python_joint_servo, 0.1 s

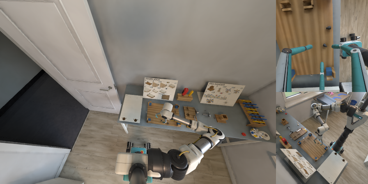R joints 59 64 -80 131 66 -85 -74, 426 -251 926, 2 -1 -100, -78 63 -2, 81, tips 0 -46 200, 41 24 200, -41 24 200. Torso joints 471. Base. Camera 49 -6 1985, 57 4 -82, 6 -100 -1
arm.servo_j([1.023, 1.111, -1.402, 2.288, 1.152, -1.485, -1.285])
arm.gripper.move(0.081)
arm.move_thumb(0.000, -0.046, 0.200)
arm.move_index(0.041, 0.024, 0.200)
arm.move_middle(-0.041, 0.024, 0.200)
torso.move(0.471)
base.move(0.000, 0.000, 0.000)

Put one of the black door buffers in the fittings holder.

arm.servo_j([1.009, 1.101, -1.409, 2.266, 1.154, -1.474, -1.294])
arm.gripper.move(0.060)
arm.move_thumb(0.000, -0.034, 0.200)
arm.move_index(0.031, 0.018, 0.200)
arm.move_middle(-0.031, 0.018, 0.200)
